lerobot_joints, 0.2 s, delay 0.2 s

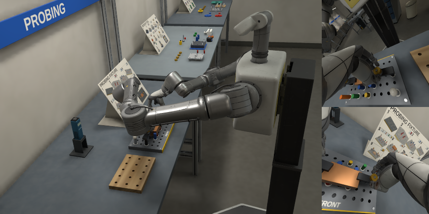R joints 44 39 -57 123 23 -96 79, 596 -113 98, 0 1 -100, 100 -8 0, 24, tips 15 31 134, 26 71 135, 7 71 135, -11 44 63. L joints 71 35 -66 87 115 -91 -91, 569 63 99, 0 -1 -100, 90 43 -1, 24, tips 15 -30 133, 26 -73 135, 6 -68 134, -11 -45 62. Torso joints 743. Base. Camera -111 1297 1000, 38 -79 -48, -91 -41 -5
{"right_j1.pos": 44.1, "right_j2.pos": 38.8, "right_j3.pos": -57.5, "right_j4.pos": 122.6, "right_j5.pos": 22.5, "right_j6.pos": -96.5, "right_j7.pos": 78.9, "right_grip.pos": 23, "right_thumb_x.pos": 15.3, "right_thumb_y.pos": 30.6, "right_thumb_z.pos": 133.5, "right_index_x.pos": 25.8, "right_index_y.pos": 70.5, "right_index_z.pos": 135.1, "right_middle_x.pos": 6.9, "right_middle_y.pos": 70.7, "right_middle_z.pos": 135.1, "right_ring_x.pos": -10.8, "right_ring_y.pos": 44.4, "right_ring_z.pos": 62.7, "left_j1.pos": 70.8, "left_j2.pos": 35.4, "left_j3.pos": -65.7, "left_j4.pos": 87.1, "left_j5.pos": 115.2, "left_j6.pos": -91.0, "left_j7.pos": -90.6, "left_grip.pos": 23, "left_thumb_x.pos": 15.3, "left_thumb_y.pos": -30.4, "left_thumb_z.pos": 133.3, "left_index_x.pos": 25.7, "left_index_y.pos": -72.9, "left_index_z.pos": 135.2, "left_middle_x.pos": 5.7, "left_middle_y.pos": -67.5, "left_middle_z.pos": 134.1, "left_ring_x.pos": -10.8, "left_ring_y.pos": -44.9, "left_ring_z.pos": 61.5, "t1.pos": 742.8, "forward.pos": 0.0, "left.pos": 0.0, "turn_left.pos": 0.0}

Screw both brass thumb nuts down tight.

{"right_j1.pos": 44.2, "right_j2.pos": 38.8, "right_j3.pos": -57.5, "right_j4.pos": 122.6, "right_j5.pos": 22.5, "right_j6.pos": -96.5, "right_j7.pos": 78.9, "right_grip.pos": 29, "right_thumb_x.pos": 14.4, "right_thumb_y.pos": 27.2, "right_thumb_z.pos": 133.4, "right_index_x.pos": 25.8, "right_index_y.pos": 73.7, "right_index_z.pos": 135.1, "right_middle_x.pos": 6.9, "right_middle_y.pos": 75.1, "right_middle_z.pos": 135.0, "right_ring_x.pos": -10.8, "right_ring_y.pos": 43.4, "right_ring_z.pos": 68.4, "left_j1.pos": 70.9, "left_j2.pos": 35.4, "left_j3.pos": -65.9, "left_j4.pos": 87.3, "left_j5.pos": 115.0, "left_j6.pos": -91.0, "left_j7.pos": -90.0, "left_grip.pos": 30, "left_thumb_x.pos": 15.4, "left_thumb_y.pos": -28.1, "left_thumb_z.pos": 133.3, "left_index_x.pos": 25.7, "left_index_y.pos": -75.8, "left_index_z.pos": 135.6, "left_middle_x.pos": 6.3, "left_middle_y.pos": -73.8, "left_middle_z.pos": 134.6, "left_ring_x.pos": -10.8, "left_ring_y.pos": -43.9, "left_ring_z.pos": 66.0, "t1.pos": 742.8, "forward.pos": 0.1, "left.pos": 0.0, "turn_left.pos": 0.0}
